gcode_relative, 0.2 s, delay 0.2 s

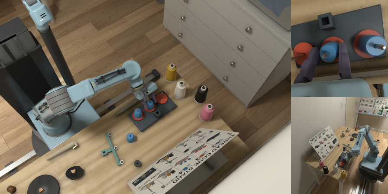R 392 388 56, 61 -1 -80, -1 -100 0, 40. Base. Camera 846 40 1228, -37 28 -88, 61 79 -1

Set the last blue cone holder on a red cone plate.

G91 G1 X-0.5 Y-1.4 Z10.7 A0.0 B0.0 C0.0 S44.9
